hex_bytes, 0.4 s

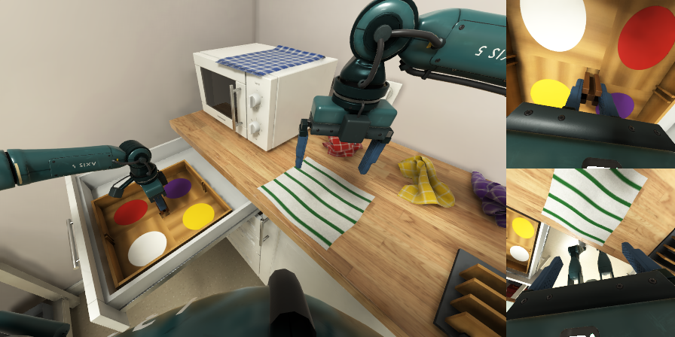R 150 235 274, 0 100 0, 99 0 -14, 110. L -313 511 391, -1 100 0, -65 -1 76, 28. Base. Head 8 42. Camera 584, 0 67 74, 100 0 0

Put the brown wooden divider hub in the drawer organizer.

80080080080080080000080F80D82A800800800FFF800800800800800
